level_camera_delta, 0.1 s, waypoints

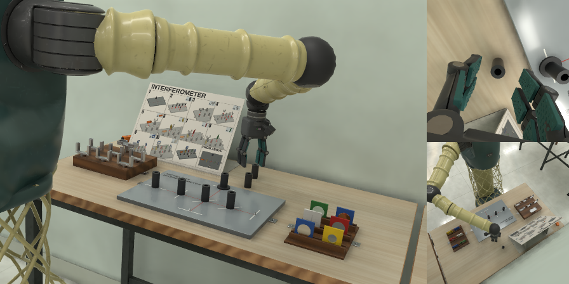R 173 501 1556, 0 100 0, -94 0 -35, 55. Base. Camera 590, 2 28 96, 100 -9 0

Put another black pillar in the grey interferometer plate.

R500506500500501500501 B500500500
